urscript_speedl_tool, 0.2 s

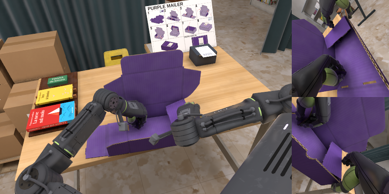R 132 582 527, 42 86 30, -12 -28 95, 74, tips 15 4 124, 12 94 123, 1 91 125, -13 91 122, -27 92 108. L -76 634 581, -11 98 18, -90 -2 -42, 0, tips 15 -40 124, 24 -56 126, 4 -50 124, -12 -49 120, -24 -49 108. Base. Camera 1461, -4 64 76, 100 6 0

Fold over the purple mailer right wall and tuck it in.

speedl(in_tool([-0.008, -0.002, 0.001, -0.05, -0.03, 0.16]), a=5) # right
rq_move(67) # right
set_thumb([0.000, 0.000, 0.000]) # right
set_index([0.000, 0.000, 0.000]) # right
set_middle([0.000, 0.000, 0.000]) # right
set_ring([0.000, 0.000, 0.000]) # right
set_little([0.000, 0.000, 0.000]) # right
speedl(in_tool([-0.004, 0.005, 0.000, 0.00, 0.00, 0.00]), a=5) # left
rq_move(255) # left
set_thumb([0.000, 0.000, 0.000]) # left
set_index([0.000, 0.000, 0.000]) # left
set_middle([0.000, 0.000, 0.000]) # left
set_ring([0.000, 0.000, 0.000]) # left
set_little([0.000, 0.000, 0.000]) # left
set_base([0.000, 0.000, 0.00])
